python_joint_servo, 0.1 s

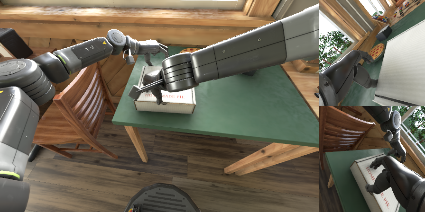R joints 132 11 -119 111 65 -42 81, 478 82 77, 8 5 -100, 80 59 9, 59, tips 11 13 124, 24 85 125, 5 90 126, -10 40 66, -21 39 60. L joints 99 31 -95 61 -39 34 117, 710 87 69, 28 -35 -89, -41 80 -44, 64, tips 18 -7 124, 23 -85 125, 6 -85 125, -10 -40 66, -21 -39 59. Torso joints 171. Base. Camera 165 12 442, 59 9 -80, 12 -99 -2
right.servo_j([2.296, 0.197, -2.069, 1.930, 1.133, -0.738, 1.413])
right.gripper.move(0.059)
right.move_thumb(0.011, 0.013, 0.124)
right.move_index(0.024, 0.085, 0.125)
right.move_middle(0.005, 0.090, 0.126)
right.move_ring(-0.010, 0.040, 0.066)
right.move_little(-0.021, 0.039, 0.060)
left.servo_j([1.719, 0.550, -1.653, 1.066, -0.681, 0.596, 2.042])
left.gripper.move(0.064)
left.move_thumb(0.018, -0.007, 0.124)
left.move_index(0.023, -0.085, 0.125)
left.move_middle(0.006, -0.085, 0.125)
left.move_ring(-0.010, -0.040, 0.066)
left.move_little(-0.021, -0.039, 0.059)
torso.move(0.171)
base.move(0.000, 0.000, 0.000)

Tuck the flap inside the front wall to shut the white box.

right.servo_j([2.288, 0.224, -2.028, 1.945, 1.184, -0.770, 1.353])
right.gripper.move(0.052)
right.move_thumb(0.011, 0.017, 0.124)
right.move_index(0.024, 0.086, 0.125)
right.move_middle(0.007, 0.083, 0.126)
right.move_little(-0.021, 0.039, 0.059)
left.servo_j([1.735, 0.522, -1.643, 1.003, -0.672, 0.633, 2.040])
left.move_thumb(0.022, -0.007, 0.124)
left.move_little(-0.021, -0.039, 0.060)
base.move(0.000, 0.000, 0.001)
